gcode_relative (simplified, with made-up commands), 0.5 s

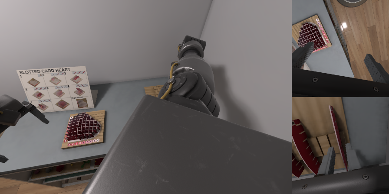R 141 -888 79, -1 1 -100, 56 -83 -1, 24. L 454 -56 394, 0 0 -100, 0 100 0, 110. Base. Head -66 49. Camera 83 -72 730, 27 -60 -75, -91 -41 0

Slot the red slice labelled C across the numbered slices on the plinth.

T1 G91 G1 X-0.1 Y-0.3 Z-1.6 A-0.2 B-0.1 C0.3 S0.0
